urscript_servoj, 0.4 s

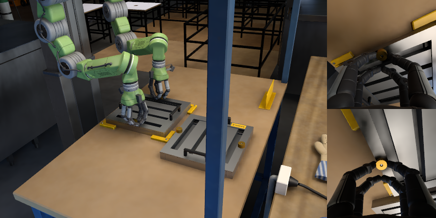R joints 4 -20 37 90 133 129 61, 427 -225 50, 7 -3 -100, 36 93 0, 19, tips 18 -17 147, 18 18 147, -18 6 142, -18 -8 142. L joints -27 -7 24 91 132 138 -50, 402 14 50, -3 -7 -100, 90 -44 0, 19, tips 19 18 146, 18 -17 146, -18 -7 143, -18 7 143. Torso joints 821. Base. Camera 1050 -1099 709, -43 76 -49, 88 46 -5
servoj([0.0628, -0.3466, 0.6398, 1.5688, 2.3143, 2.2451, 1.0614]) # right
rq_move(216) # right
set_thumb([0.018, -0.017, 0.147]) # right
set_index([0.018, 0.018, 0.147]) # right
set_middle([-0.018, 0.006, 0.142]) # right
set_ring([-0.018, -0.008, 0.142]) # right
servoj([-0.4706, -0.1154, 0.4237, 1.5799, 2.3025, 2.4079, -0.8743]) # left
rq_move(216) # left
set_thumb([0.019, 0.018, 0.146]) # left
set_index([0.018, -0.017, 0.146]) # left
set_middle([-0.018, -0.007, 0.143]) # left
set_ring([-0.018, 0.007, 0.143]) # left
set_torso([0.821])
set_base([0.000, 0.000, 0.0000])

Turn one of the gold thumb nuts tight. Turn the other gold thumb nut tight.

servoj([0.0630, -0.3078, 0.5742, 1.6082, 2.1919, 2.3590, 1.9713]) # right
rq_move(246) # right
set_thumb([0.018, -0.009, 0.144]) # right
set_index([0.018, 0.004, 0.141]) # right
set_middle([-0.018, 0.004, 0.142]) # right
set_ring([-0.018, -0.006, 0.142]) # right
servoj([-0.4697, -0.1513, 0.5031, 1.5197, 2.1975, 2.5002, -1.9517]) # left
rq_move(246) # left
set_thumb([0.019, 0.010, 0.143]) # left
set_index([0.018, -0.005, 0.141]) # left
set_middle([-0.018, -0.006, 0.142]) # left
set_ring([-0.018, 0.006, 0.142]) # left
set_torso([0.822])
set_base([0.000, 0.000, 0.0003])
